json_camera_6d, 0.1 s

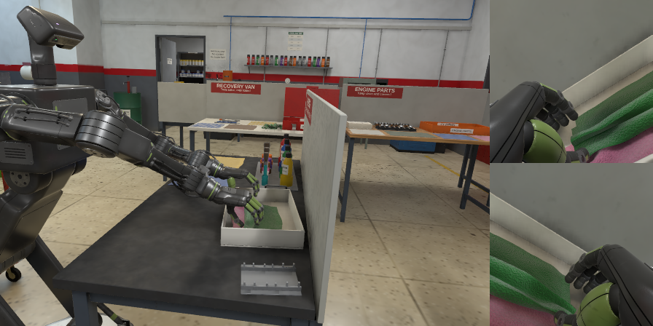R 13 176 1008, 38 88 29, 93 -34 -17, 38, tips 15 20 124, 21 74 125, 4 74 125, -12 74 121, -28 75 110. L 13 122 1210, 45 88 12, -89 44 13, 38, tips 15 -20 124, 21 -73 125, 4 -74 125, -12 -74 122, -28 -76 109. Base. Camera 481, 4 -97 -25
{"right": {"position": [0.013, 0.176, 1.008], "rotation": [0.049, -0.337, 0.940, 0.925, -0.339, -0.170], "gripper": 0.038, "thumb": [0.015, 0.020, 0.124], "index": [0.021, 0.074, 0.125], "middle": [0.004, 0.074, 0.125], "ring": [-0.012, 0.074, 0.121], "little": [-0.028, 0.075, 0.110]}, "left": {"position": [0.013, 0.122, 1.210], "rotation": [-0.061, 0.162, -0.985, -0.889, 0.439, 0.127], "gripper": 0.038, "thumb": [0.015, -0.020, 0.124], "index": [0.021, -0.073, 0.125], "middle": [0.004, -0.074, 0.125], "ring": [-0.012, -0.074, 0.122], "little": [-0.028, -0.076, 0.109]}, "base": [0.000, 0.000, 0.000]}

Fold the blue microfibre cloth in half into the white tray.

{"right": {"position": [0.006, 0.161, 1.004], "rotation": [0.052, -0.333, 0.942, 0.936, -0.313, -0.162], "gripper": 0.038, "thumb": [0.015, 0.020, 0.124], "index": [0.021, 0.074, 0.125], "middle": [0.004, 0.074, 0.125], "ring": [-0.012, 0.074, 0.121], "little": [-0.028, 0.076, 0.109]}, "left": {"position": [0.007, 0.109, 1.206], "rotation": [-0.056, 0.162, -0.985, -0.913, 0.392, 0.116], "gripper": 0.038, "thumb": [0.015, -0.020, 0.124], "index": [0.021, -0.073, 0.125], "middle": [0.004, -0.074, 0.125], "ring": [-0.012, -0.074, 0.122], "little": [-0.028, -0.076, 0.109]}, "base": [0.000, 0.000, 0.000]}
